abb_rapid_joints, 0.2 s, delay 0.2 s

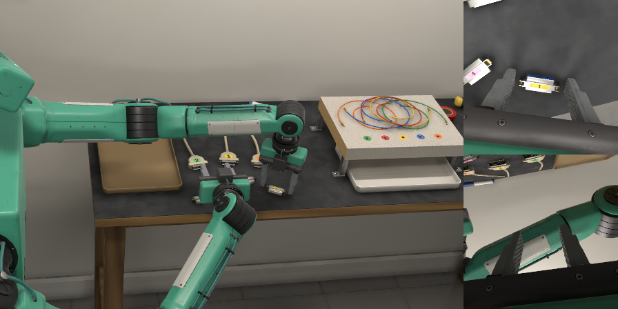R joints 43 -5 -40 85 78 -57 136, 580 248 941, 0 98 -18, -100 0 -1, 47. L joints 68 26 -48 55 54 -102 78, 771 324 820, 0 0 -100, 87 -49 0, 64. Torso joints 528. Camera 209 -1153 2055, 22 77 -59, 97 -20 11
T_ROB_R: MoveAbsJ [43.3,-5.3,-40.5,85.3,77.9,-56.5,136.4], vmax, fine, tool0;
T_ROB_R: g_MoveTo 46.6;
T_ROB_L: MoveAbsJ [68.0,26.2,-47.7,54.8,54.4,-102.3,77.7], vmax, fine, tool0;
T_ROB_L: g_MoveTo 63.8;
Set_torso [528.3];

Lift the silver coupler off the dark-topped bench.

T_ROB_L: MoveAbsJ [67.5,26.2,-47.7,54.7,54.2,-101.6,77.6], vmax, fine, tool0;
